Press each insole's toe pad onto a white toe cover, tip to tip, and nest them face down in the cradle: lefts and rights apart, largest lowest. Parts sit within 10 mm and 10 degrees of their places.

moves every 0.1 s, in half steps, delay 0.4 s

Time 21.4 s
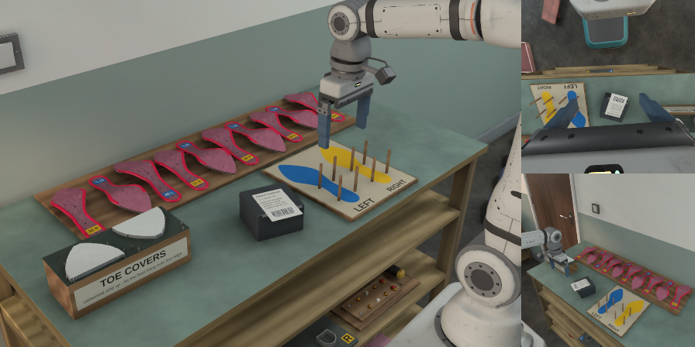C531 R544632510500600499430500428110e610560445

hold
B500500497
B500500488
B500500474
B500500457
R500500502 B500500441
R502500502 B500500425
B500500413
B499500402
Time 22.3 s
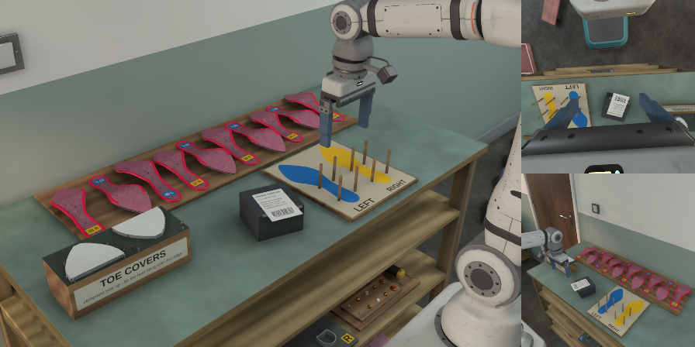C531 R546632512500600499428500430110e610560445

R500500500 B499499393
B500499387
R502500502500502500500 B500499383
B500499384
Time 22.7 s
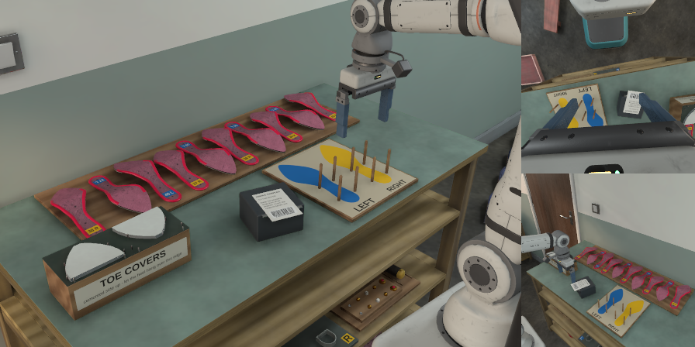C531 R558632521500600499419500441110e611560446

B500498388
B501497395
B499499405
B499498417
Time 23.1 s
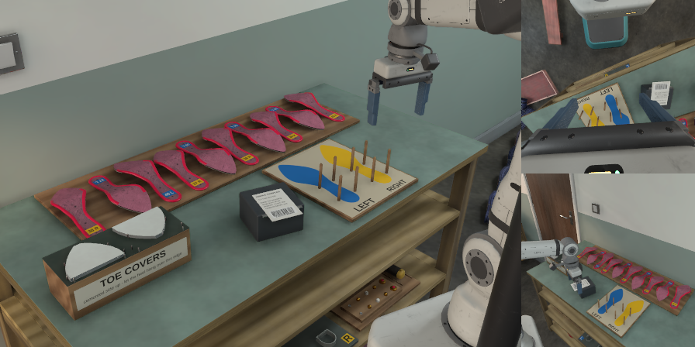C531 R580632533500600499407500464110e613560447

R500500502 B501496432
B499497446
R495498495 B500497462
R498500500500498500500 B501496480
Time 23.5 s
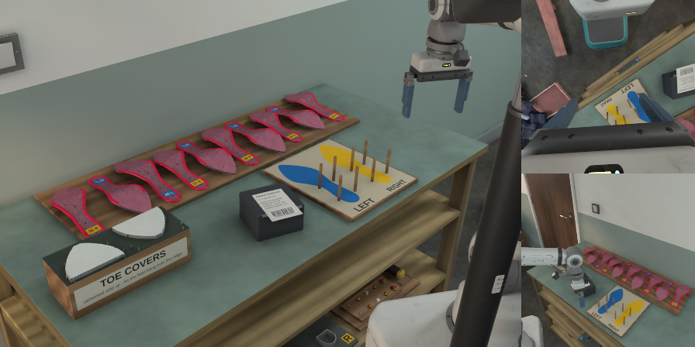C531 R597631538500600500402500481110e614560448

B506496499
R496500499 B514496520
B522497544
R498502502 B529498571
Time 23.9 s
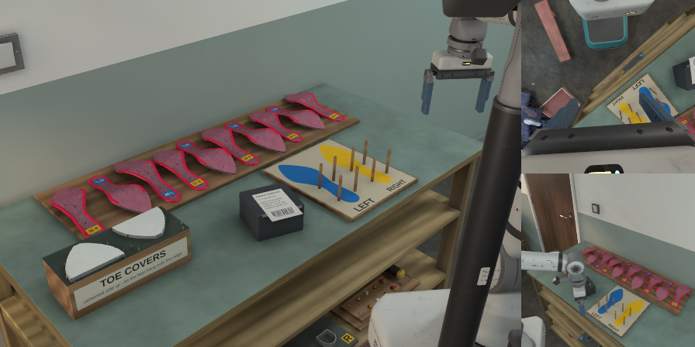C531 R608632540500600499400500491110e615560448

R496500499 B534500595
B539502612
B541504623
R496500501500498500500 B543505627
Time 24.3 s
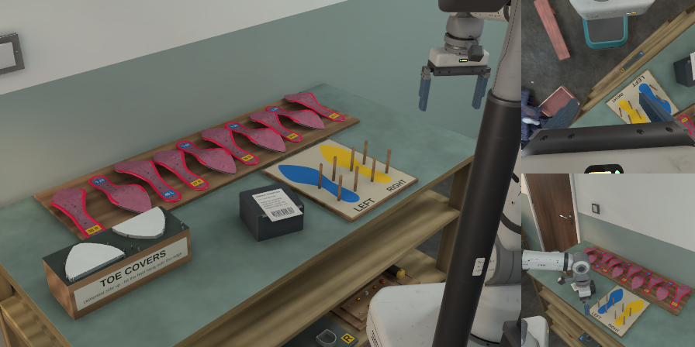C531 R604632547500600499401500488110e614560456

R498500500 B540505626
B538507615
B533508598
B525508581
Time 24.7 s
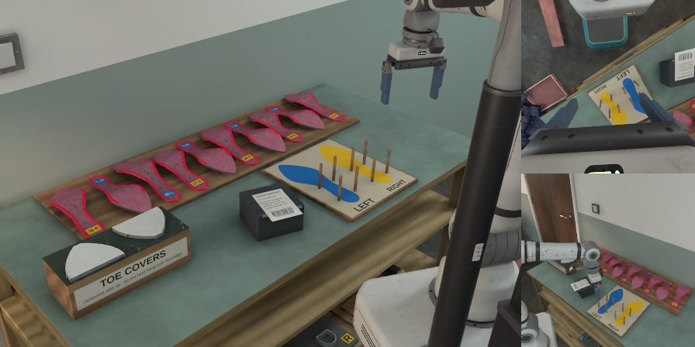C531 R580632557500600499405500468110e609560470

B518510557
R500500500500502500500 B509512527
hold
R508498500
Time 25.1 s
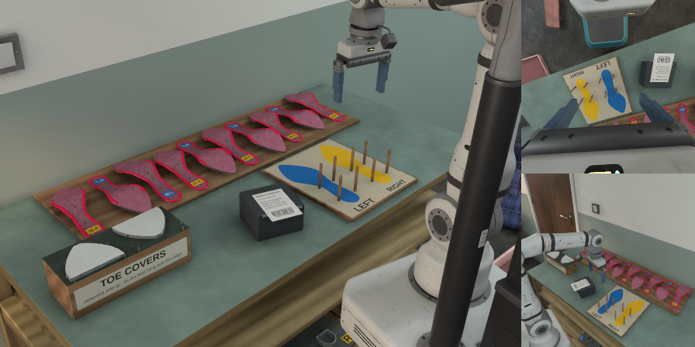C531 R555632560500600499415500447110e603560482

hold
hold
R500500500
hold
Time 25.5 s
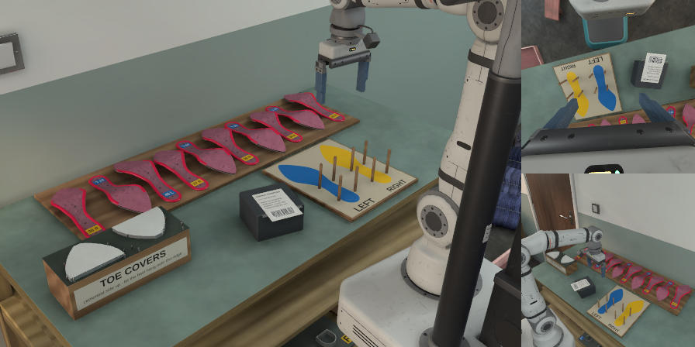C531 R550632560500600499418500443110e601560484

hold
hold
B502500503
B508500516
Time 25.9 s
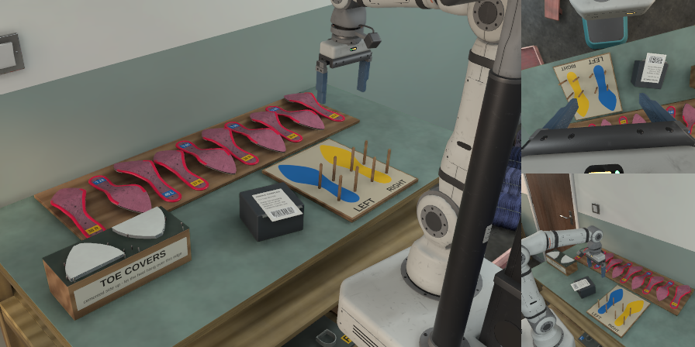C531 R550632560500600499418500443110e601560484

B517501534
B523501550
R498500498 B525501553
B520500545
B511500530
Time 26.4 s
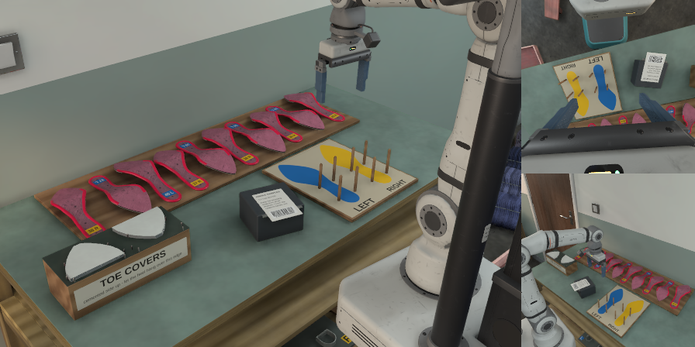C531 R547632561500600499419499442110e599560486

hold
R504498499
hold
hold
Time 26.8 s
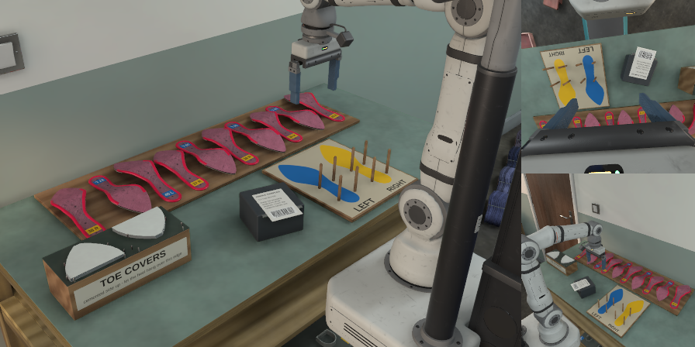C531 R533632561500600499425500433110e594560492

hold
hold
R488500502500500500485 B500500500
R473500508
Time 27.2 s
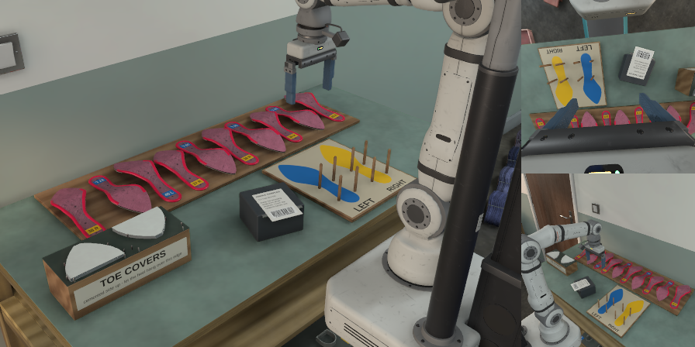C531 R532631560500600499427500432110e593560492

R446500515500498502500
R422500520501496504500
R395500527501494504500
R376506531501494504500
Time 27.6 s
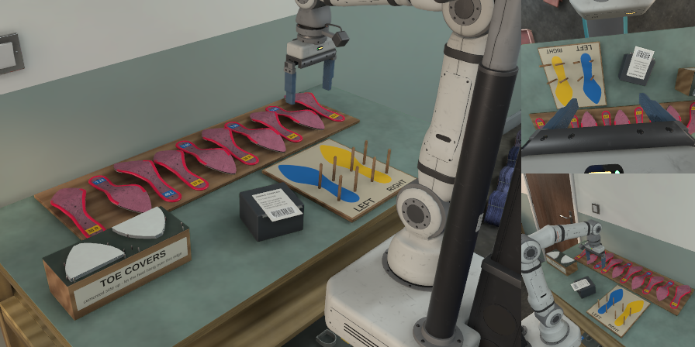C531 R530632561500600499427500432103e592560494

R366520535501494504500
R364538536501494504500
R364560536501494506500
R362580536501494506500
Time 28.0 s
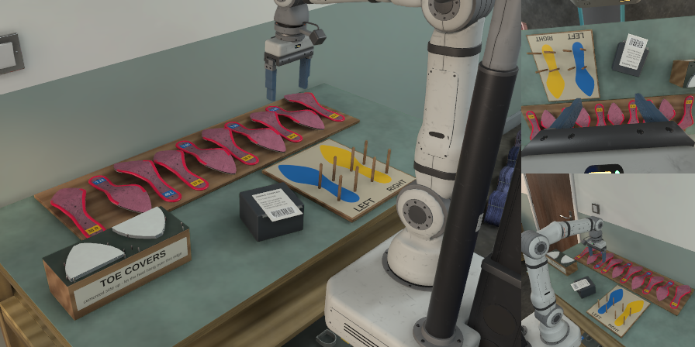C531 R513631565499600500429499430095e580561505

R364594536501494506500
R362600536501494506500
R362602536501494506500
R362602536501494506500
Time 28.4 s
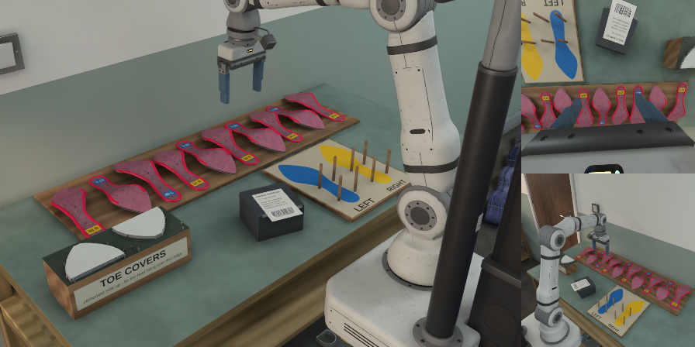C531 R489639571497600500431497428095e564565516

R364604536501494506500
R368602535501496506500
R384592530501496506500
R405578525501496506500
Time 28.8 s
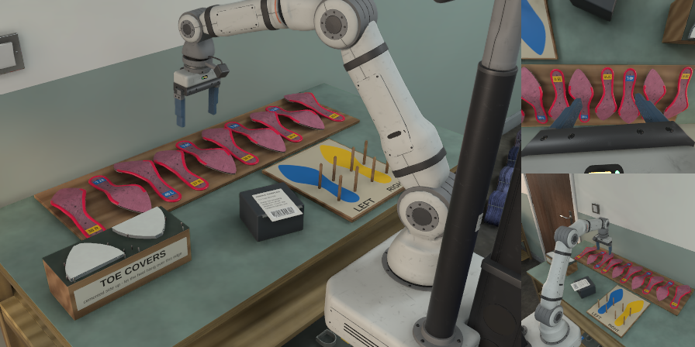C531 R461658578494600500434496425095e541579529

R434554518
R460534512500498502500
R481516506
hold
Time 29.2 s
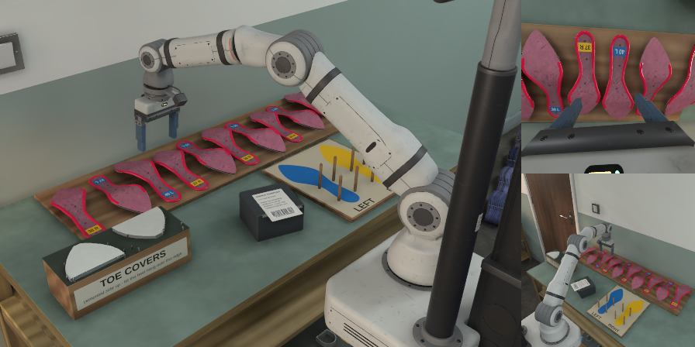C531 R433680586491600500437494422095e516609540

R500498500500500502500
hold
hold
hold
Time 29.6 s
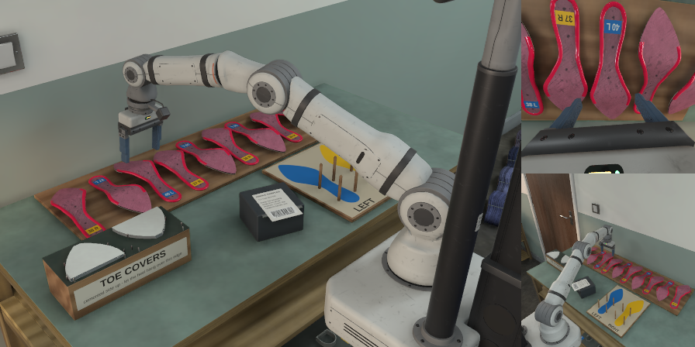C531 R425687588490600500439494421095e512618542

hold
R500498500
hold
R500498500
hold
